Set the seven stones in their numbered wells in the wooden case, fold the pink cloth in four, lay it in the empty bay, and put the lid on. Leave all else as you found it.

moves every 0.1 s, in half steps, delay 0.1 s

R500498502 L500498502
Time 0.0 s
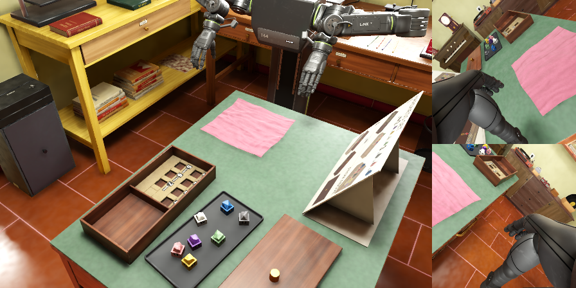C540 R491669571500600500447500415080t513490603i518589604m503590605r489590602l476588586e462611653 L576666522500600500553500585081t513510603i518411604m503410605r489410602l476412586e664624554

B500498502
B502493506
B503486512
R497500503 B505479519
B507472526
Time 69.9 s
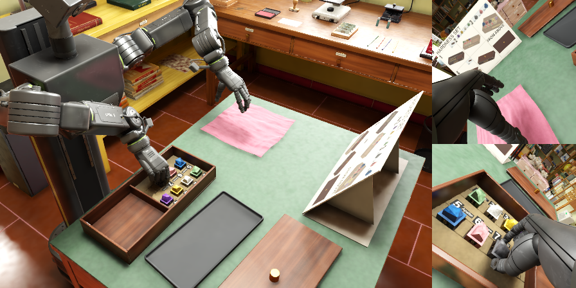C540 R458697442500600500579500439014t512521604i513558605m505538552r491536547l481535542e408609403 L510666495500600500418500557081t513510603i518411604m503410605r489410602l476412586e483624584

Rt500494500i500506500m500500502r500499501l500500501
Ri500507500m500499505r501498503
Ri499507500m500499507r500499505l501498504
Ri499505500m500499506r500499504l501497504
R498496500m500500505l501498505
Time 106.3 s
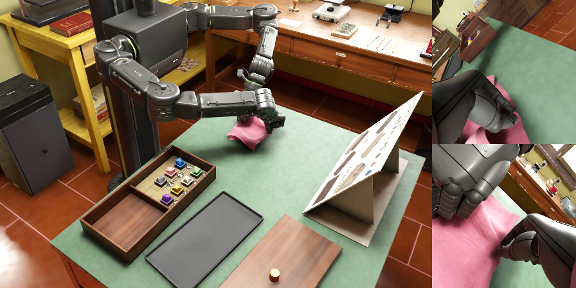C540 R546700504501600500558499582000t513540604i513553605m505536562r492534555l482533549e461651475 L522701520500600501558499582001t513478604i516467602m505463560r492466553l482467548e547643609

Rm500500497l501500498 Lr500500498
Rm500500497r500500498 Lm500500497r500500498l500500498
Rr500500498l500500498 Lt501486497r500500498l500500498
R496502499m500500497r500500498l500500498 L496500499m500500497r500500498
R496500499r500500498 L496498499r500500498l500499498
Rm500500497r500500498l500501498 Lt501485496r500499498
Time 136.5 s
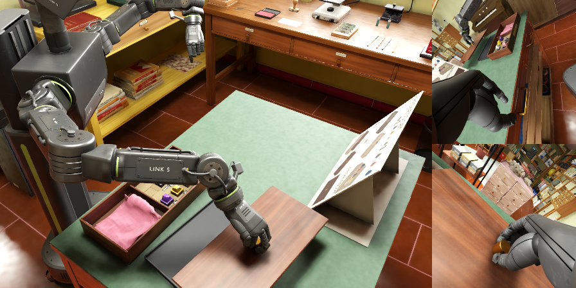C540 R518679377508600494575490435015t513529605i520557605m505556605r492535547l482535543e422630396 L475662567500600499492501600011t513477604i513444605m506464562r492466555l482467550e420638634

B447534500
B445534500
B447534500
B451531500
B459526500
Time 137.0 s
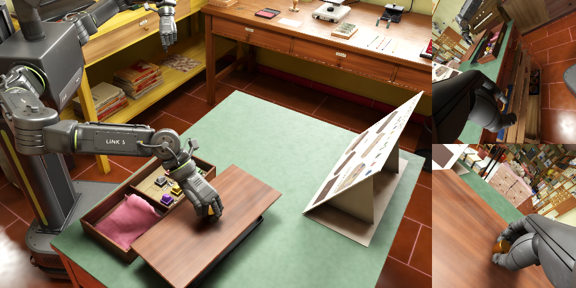C540 R492678397508599493575490435015t513529605i520557605m505556605r492535547l482535543e397630416 L449662587501600499492501600011t513477604i513444605m506464562r492466555l482467550e396638653

B468520501
B480513501
hold
hold
hold
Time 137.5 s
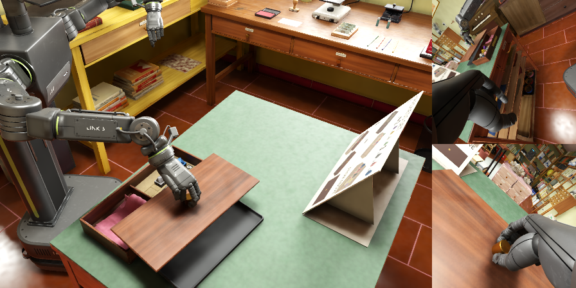C540 R482677406508599493575489435015t513529605i520557605m505556605r492535547l482535543e385631427 L438662596501600498492502600011t513477604i513444605m506464562r492466555l482467550e383638664

hold
hold
Rt500517494r499501500
hold
hold
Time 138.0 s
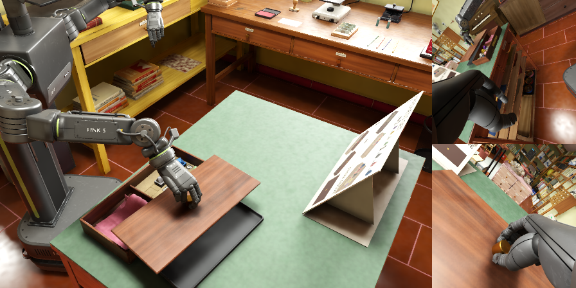C540 R482678405508599493575490435015t513529605i520557605m505557605r492536547l482535543e384630426 L438662595501600499492501600011t513477604i513444605m506464562r492466555l482467550e383638663

hold
hold
hold
R478496514498498500500
R459496527498494500500
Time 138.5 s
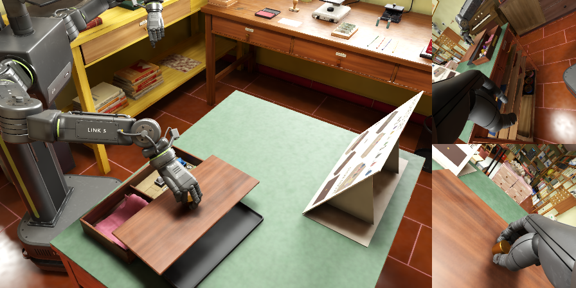C540 R482678405508599493575490435015t512529605i520557605m505557605r491536547l482535543e385630426 L438662595501600499492501600011t513477604i513444605m506464562r492466555l482467550e383638663

R429496549496490501500
R405496564496488501500
R397496573496488501500
R400496569496488501500
R414496560e438508475
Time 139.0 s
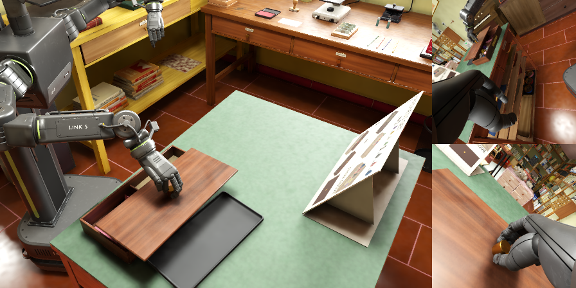C540 R468678415508599491579488441015t512529605i520557605m505557605r491536547l482535543e372631419 L438662595501600499492501600011t513477604i513444605m506464562r492466555l482467550e383638663

R432496548
R454498532
hold
hold
hold
